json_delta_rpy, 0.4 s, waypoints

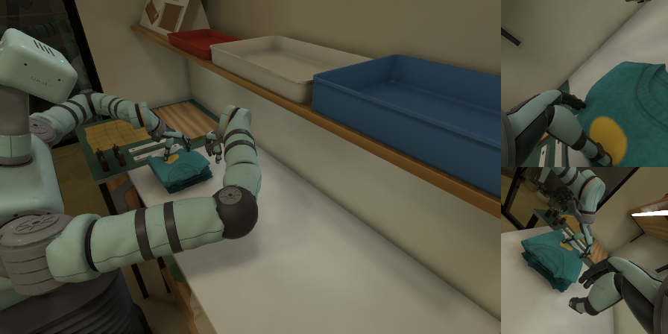R 574 12 129, 0 14 -99, 3 99 14, 28, tips 13 19 104, 18 59 105, 3 60 105. L 526 205 60, 0 0 -100, -99 -17 0, 81, tips 13 11 103, 18 -82 106, 4 -89 105. Base. Camera 239 -666 609, 47 67 -57, 82 -58 -1

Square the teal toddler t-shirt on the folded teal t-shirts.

{"right": {"position": {"x": 0.0, "y": 0.1, "z": 0.0}, "thumb": {"thumb_x": 0.0, "thumb_y": 0.1, "thumb_z": 0.2}, "index": {"index_x": 0.0, "index_y": 0.1, "index_z": 0.0}, "middle": {"middle_x": 0.0, "middle_y": 0.1, "middle_z": 0.0}}, "left": {"position": {"x": -0.1, "y": 0.4, "z": -3.5}, "rotation": {"roll": -0.1, "pitch": 0.3, "yaw": -0.1}, "thumb": {"thumb_x": 0.1, "thumb_y": -0.1, "thumb_z": 0.3}, "index": {"index_x": -0.4, "index_y": 4.1, "index_z": 0.5}, "middle": {"middle_x": 0.0, "middle_y": -0.9, "middle_z": 0.0}}, "base": {"forward": 0.0, "left": 0.1, "turn_left": 0.0}}
